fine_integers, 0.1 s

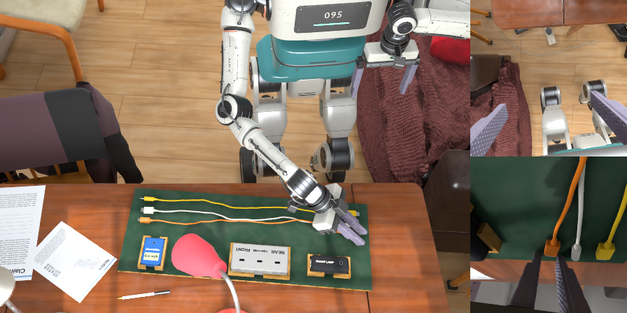R 640 31 776, 29 65 -71, -91 41 0, 23. L 300 120 986, 0 0 -100, 0 -100 0, 128. Base. Camera 1251 -366 2113, -56 5 -83, 9 100 0
64025,3113,77647,-13174,20368,5524,2257,30003,11992,98623,31414,8,-5,12800,0,0,0

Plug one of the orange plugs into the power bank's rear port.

63953,2916,77690,-13169,20371,5515,2257,30002,11993,98623,31414,8,-5,12800,21,-3,-4
